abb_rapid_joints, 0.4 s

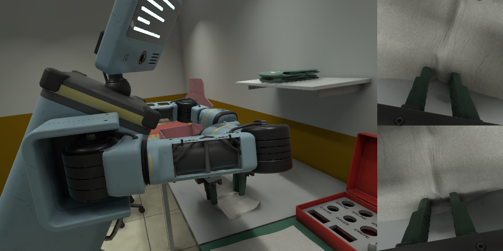R joints 119 10 -104 112 78 -78 100, 384 17 14, 8 1 -100, 7 -100 -1, 27. L joints 118 15 -101 88 93 -79 -103, 494 26 14, -10 -1 -99, -8 100 0, 27. Torso joints 356. Base. Camera 134 -691 466, 25 94 -24, 95 -28 -10
T_ROB_R: MoveAbsJ [118.9,10.5,-103.6,112.5,78.0,-78.3,99.9], vmax, fine, tool0;
T_ROB_R: g_MoveTo 27.1;
T_ROB_L: MoveAbsJ [117.8,14.8,-100.9,87.9,93.4,-79.3,-102.8], vmax, fine, tool0;
T_ROB_L: g_MoveTo 27.2;
Set_torso [355.8];
Set_base [0.0,0.0,0.0];

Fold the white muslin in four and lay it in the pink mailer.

T_ROB_R: MoveAbsJ [118.5,10.8,-103.7,112.7,77.4,-77.8,99.9], vmax, fine, tool0;
T_ROB_R: g_MoveTo 22.1;
T_ROB_L: MoveAbsJ [117.6,14.5,-101.2,87.5,93.2,-79.4,-102.1], vmax, fine, tool0;
T_ROB_L: g_MoveTo 22.1;
